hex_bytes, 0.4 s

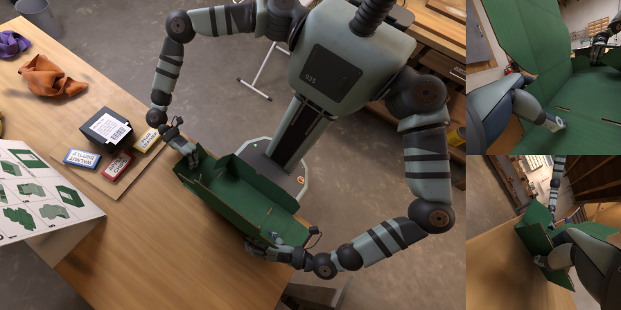R -52 783 349, 29 84 -46, 74 -50 -45, 0, tips 13 31 105, 18 43 106, 3 43 105, -10 41 103. L 172 776 102, -45 67 59, 89 36 27, 81, tips 16 6 103, 18 -85 106, 3 -89 105, -11 -90 102. Base. Camera 805, 10 89 44, 99 -11 0

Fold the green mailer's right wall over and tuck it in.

7DA8807A7B0C7EF81BFFF8298D077C7F577E7B980C7AC7E48097CC7E08008008008008008000638008008008067DE7EE800800800800800800800800800
